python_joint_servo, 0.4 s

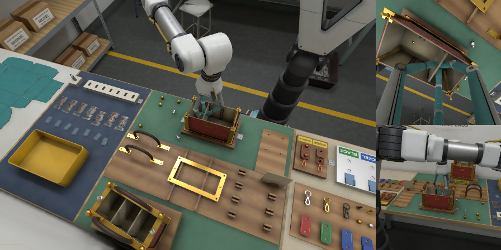R joints 72 69 -83 123 -103 87 -45, 367 -261 96, 0 -5 -100, 17 -98 5, 5, tips 0 -11 200, 6 5 200, -7 5 200. Torso joints 393. Base. Camera 773 -84 740, -44 -28 -86, -49 87 -4
arm.servo_j([1.262, 1.205, -1.444, 2.153, -1.802, 1.524, -0.791])
arm.gripper.move(0.005)
arm.move_thumb(0.000, -0.011, 0.200)
arm.move_index(0.006, 0.005, 0.200)
arm.move_middle(-0.007, 0.005, 0.200)
torso.move(0.393)
base.move(0.000, 0.000, 0.000)

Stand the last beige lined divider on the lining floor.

arm.gripper.move(0.016)
arm.move_thumb(0.000, -0.014, 0.200)
arm.move_index(0.013, 0.008, 0.199)
arm.move_middle(-0.013, 0.007, 0.199)
